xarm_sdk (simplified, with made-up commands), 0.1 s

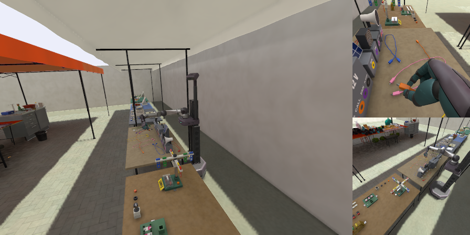R 638 -12 149, -49 24 -84, 44 90 0, 1, tips 17 35 125, 16 57 125, 6 45 63, -10 43 55, -22 42 51. Base. Camera 787 2082 882, -26 -93 -27, -96 29 -5
arm.set_servo_cartesian([638.2, -12.1, 149.1, -180.0, -33.2, 153.9])
arm.set_gripper_position(10)
arm.move_thumb(16.6, 34.9, 124.5)
arm.move_index(15.9, 56.8, 125.3)
arm.move_middle(6.2, 45.2, 62.8)
arm.move_ring(-10.0, 43.5, 55.3)
arm.move_little(-22.1, 41.9, 51.0)
base.move(0.0, 0.0, 0.0)

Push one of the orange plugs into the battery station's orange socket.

arm.set_servo_cartesian([602.9, -11.9, 114.4, -180.4, -33.6, 166.1])
arm.set_gripper_position(0)
arm.move_thumb(17.6, 47.9, 120.5)
arm.move_index(18.9, 42.8, 120.3)
arm.move_middle(6.2, 45.2, 63.0)
arm.move_ring(-10.1, 43.6, 54.9)
arm.move_little(-21.4, 41.3, 50.7)
